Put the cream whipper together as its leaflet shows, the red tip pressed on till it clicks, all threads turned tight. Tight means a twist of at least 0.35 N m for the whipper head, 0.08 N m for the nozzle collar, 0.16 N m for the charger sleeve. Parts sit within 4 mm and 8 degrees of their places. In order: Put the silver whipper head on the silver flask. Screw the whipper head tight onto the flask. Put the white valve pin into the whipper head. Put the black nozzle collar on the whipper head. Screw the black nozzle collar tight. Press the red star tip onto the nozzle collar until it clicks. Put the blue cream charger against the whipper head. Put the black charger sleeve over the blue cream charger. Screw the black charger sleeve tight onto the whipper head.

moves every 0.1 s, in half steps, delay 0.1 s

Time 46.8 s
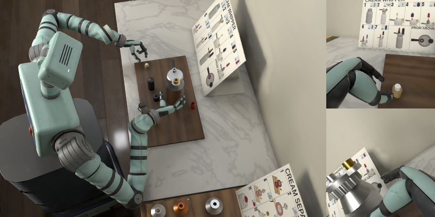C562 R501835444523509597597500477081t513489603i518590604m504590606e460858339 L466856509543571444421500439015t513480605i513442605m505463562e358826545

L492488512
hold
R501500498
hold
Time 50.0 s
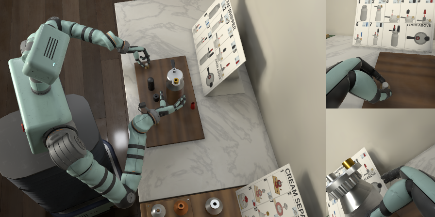C562 R501835444523510597597500477081t513489603i518590604m504590606e453849338 L469859503543571444421500439006t513474605i513447606m505463562e361830537

Lt500495500
L499498497t500495500i500500499
Lt500496498i500506498
Lt500493497i501510497m500500497
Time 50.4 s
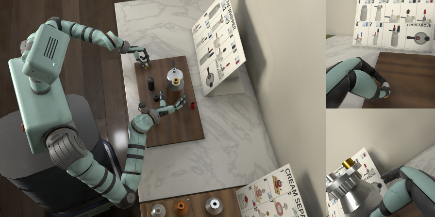C562 R501835444523510597597500477081t513489603i518590604m504590606e453849338 L469859503543571444421500439002t513471605i513448606m505463563e361830537

Lt501493497i502512497
L498484499i502511497
L498462499m500500497
L504440491i501509497
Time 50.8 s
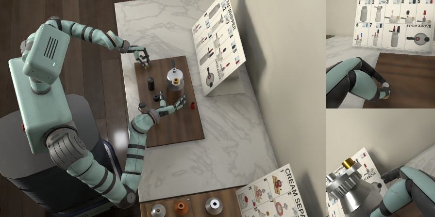C562 R501835444523510597597500477081t513489603i518590604m504590606e453849338 L469857503543571444421500439001t512471604i513450606m505463560e361830537

L514422478500498500500m500500497
L524414468500496500500
L530414458502496501500m500500498
L536416452500496500500
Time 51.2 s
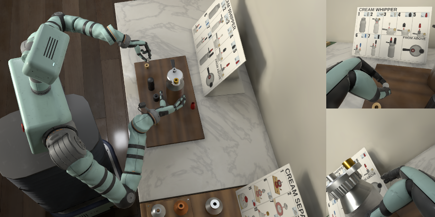C562 R501835444523510597597500477081t513489603i518590604m504590606e453849338 L473841498544571445422500437002t513471604i513451606m505463557e368825539

L537416450501496498500m500500498
L537418448501496498500
L538420446500496500500m500500498
L542424444500496500500
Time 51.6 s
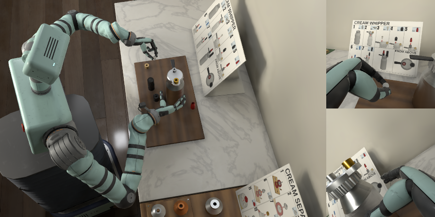C562 R501835444523510597597500477081t513489603i518590604m504590606e453849338 L482824488546571446424500435002t513471604i513451606m505463555e386821538

L544424443
L546428441501498498500
L545432439501496498500
L545442439
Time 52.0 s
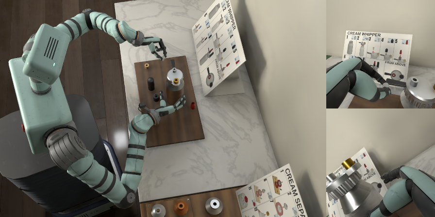C562 R501835444523510597597500477081t513489603i518590604m504590606e453849338 L493808475547571448426500433002t513471604i513451606m505463554e406813532

L544458440
L536482449
L522508467
L510516485
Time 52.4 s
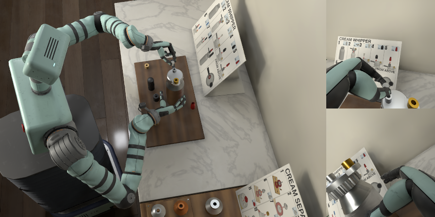C562 R501835444523510597597500477081t513489603i518590604m504590606e453849338 L502802463548571448426500433002t513471604i513451606m505463554e421806522

L501510496
L498500499
hold
hold
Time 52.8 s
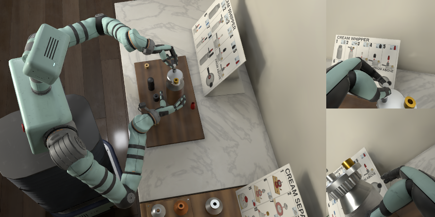C562 R501835444523510597597500477081t513489603i518590604m504590606e453849338 L503804462548571448426500433002t513471604i513451606m505463554e422808520

hold
hold
L494498501
hold
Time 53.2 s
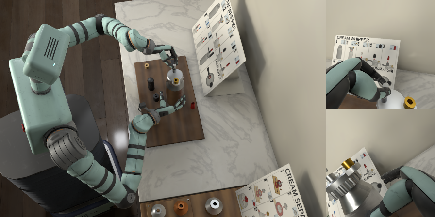C562 R501835444523510597597500477081t513489603i518590604m504590606e453849338 L503804462548571448426501433002t513471604i513451606m505463554e422808520

hold
L498496499
hold
hold
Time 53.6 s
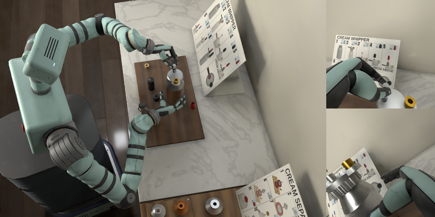C562 R501835444523510597597500477081t513489603i518590604m504590606e453849338 L503804462548571448426500433002t513471604i513451606m505463554e422808520

L497502501497500501500
L496506502
L498506503498500499500
L497506501498500499500
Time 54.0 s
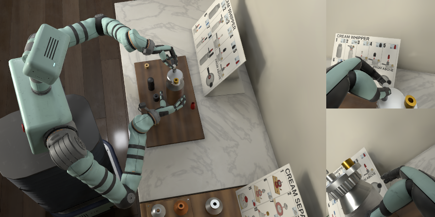C562 R501835444523510597597500477081t513489603i518590604m504590606e453849338 L503806462548570447426499433002t513471604i513451606m505463554e422809520

L497506501
L498504499
hold
hold
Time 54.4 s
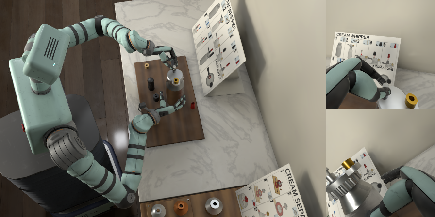C562 R501835444523510597597500477081t513489603i518590604m504590606e453849338 L503807462548570447426499433002t513471604i513451606m505463554e421810520

L497498501
hold
hold
L496504499
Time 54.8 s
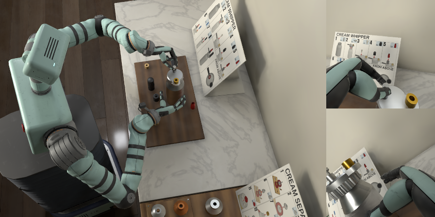C562 R501835444523510597597500477081t513489603i518590604m504590606e453849338 L503808462548570447426499433002t513471604i513451606m505463554e421810520

L496510499
L498510499
L498506499
hold
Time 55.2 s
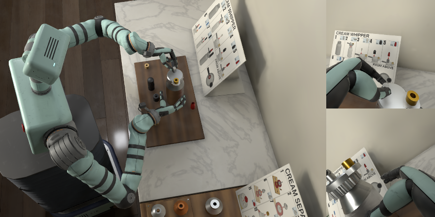C562 R501835444523510597597500477081t513489603i518590604m504590606e453849338 L503810462548570447426499433002t513471604i513451606m505463554e420812520

hold
hold
Lt501496499i501504499
Lt500499500i500501500
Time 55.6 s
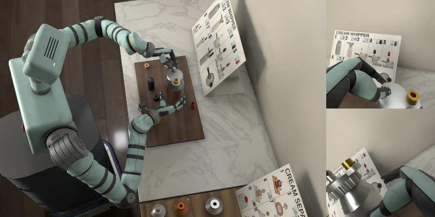C562 R501835444523510597597500477081t513489603i518590604m504590606e453849338 L503810462548570447426499433002t513471604i513451606m505463554e420812520

Lt500501500i500499500
Lt500502500i500499500
Lt500502500i500498500
L497496501t500503500i499497500
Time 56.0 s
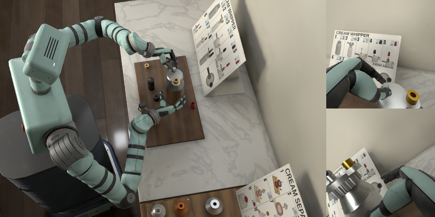C562 R501835444523510597597500477081t513489603i518590604m504590606e453849338 L503810462548570447426499433005t513473605i513449606m505463554e420812520

L489482510t500507500i499492499m500500502
L481464518t500506500m500500504
L476454525i500495500
L474454526m500502504
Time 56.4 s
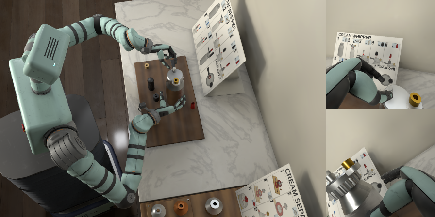C562 R501835444523509597597500477081t513489603i518590604m504590606e453849338 L500805465548570447426499433014t512479605i512442605m505463556e419810522

L482470517m500501504
Li500501500m500501503
hold
Lm500500502
